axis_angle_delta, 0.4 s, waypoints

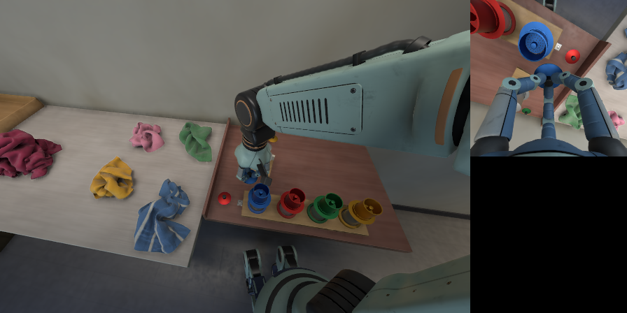R 301 132 992, 1 0 -100, 34 94 0, 11, tips 0 -13 146, 12 6 146, -12 7 146. Base. Camera 51 203 1426, 60 -6 -80, -10 -100 0

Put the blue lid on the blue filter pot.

position: -3.8 -3.5 -0.5; rotation: -0.58 0.81 0.04 0.5; gripper: 0.0; thumb: 0.0 0.7 -0.3; index: -0.9 -0.5 -0.5; middle: 0.8 -0.5 -0.4
